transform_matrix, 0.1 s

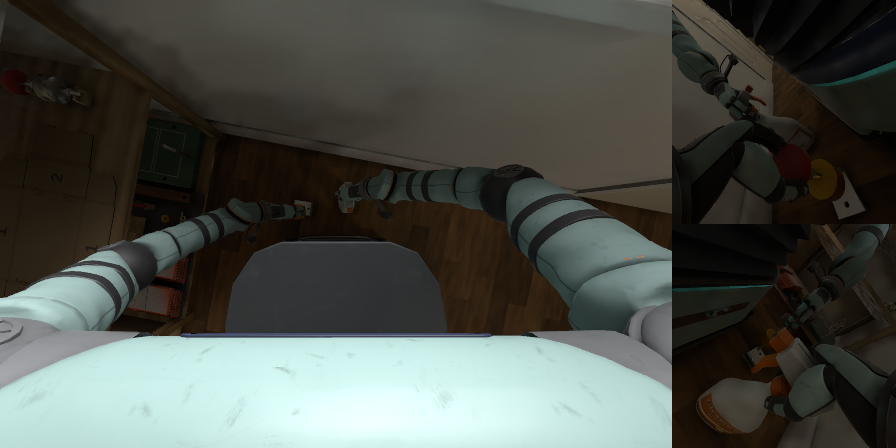R 365 -40 209, 5 0 -100, -5 100 0, 22, tips 13 22 104, 18 56 105, 4 57 105. L 313 147 190, 8 -10 -99, -12 99 -11, 44, tips 13 -11 104, 18 -68 105, 4 -68 105. Base. Head 0 62. Camera 285 1 1034, -1 0 -100, 0 -100 0
right matrix: -0.998 -0.045 0.052 0.365 -0.045 0.999 0.001 -0.040 -0.052 -0.001 -0.999 0.209; gripper: 0.022; thumb: 0.013 0.022 0.104; index: 0.018 0.056 0.105; middle: 0.004 0.057 0.105
left matrix: -0.990 -0.117 0.077 0.313 -0.124 0.988 -0.097 0.147 -0.065 -0.105 -0.992 0.190; gripper: 0.044; thumb: 0.013 -0.011 0.104; index: 0.018 -0.068 0.105; middle: 0.004 -0.068 0.105
base: 0.000 0.000 0.000
head: 0.000 1.082

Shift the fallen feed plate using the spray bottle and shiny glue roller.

right matrix: -0.998 -0.045 0.053 0.365 -0.045 0.999 0.002 -0.040 -0.053 -0.001 -0.999 0.211; gripper: 0.006; thumb: 0.014 0.047 0.095; index: 0.017 0.039 0.099; middle: 0.004 0.048 0.102
left matrix: -0.990 -0.116 0.078 0.313 -0.124 0.987 -0.098 0.147 -0.066 -0.106 -0.992 0.191; gripper: 0.029; thumb: 0.016 -0.049 0.091; index: 0.017 -0.044 0.100; middle: 0.005 -0.054 0.102
